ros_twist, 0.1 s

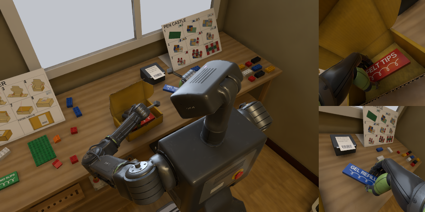R 526 -278 122, 20 17 -96, 62 -79 -1, 35, tips 15 19 125, 21 69 126, 4 69 126, -12 68 122, -28 66 109. L 522 15 33, 0 0 -100, -100 -7 0, 52, tips 15 -11 124, 21 -78 125, 4 -78 125, -13 -79 121, -28 -90 109. Base. Camera -260 362 1082, 57 -37 -73, -54 -84 0

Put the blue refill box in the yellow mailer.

right_twist: {linear: {x: 0.000, y: 0.000, z: 0.000}, angular: {x: 0.00, y: 0.00, z: 0.00}}
right_gripper: {position: 0.020}
right_thumb: {thumb_x: 0.000, thumb_y: 0.000, thumb_z: 0.000}
right_index: {index_x: 0.000, index_y: 0.000, index_z: 0.000}
right_middle: {middle_x: 0.000, middle_y: 0.000, middle_z: 0.000}
right_ring: {ring_x: 0.000, ring_y: 0.000, ring_z: 0.000}
right_little: {little_x: 0.000, little_y: 0.000, little_z: 0.000}
left_twist: {linear: {x: -0.001, y: 0.000, z: -0.046}, angular: {x: 0.00, y: 0.00, z: 0.00}}
left_gripper: {position: 0.038}
left_thumb: {thumb_x: 0.000, thumb_y: 0.000, thumb_z: 0.000}
left_index: {index_x: 0.000, index_y: 0.000, index_z: 0.000}
left_middle: {middle_x: 0.000, middle_y: 0.000, middle_z: 0.000}
left_ring: {ring_x: 0.000, ring_y: 0.000, ring_z: 0.000}
left_little: {little_x: 0.000, little_y: 0.000, little_z: 0.000}
cmd_vel: {linear: {x: 0.000, y: 0.000}, angular: {z: 0.00}}
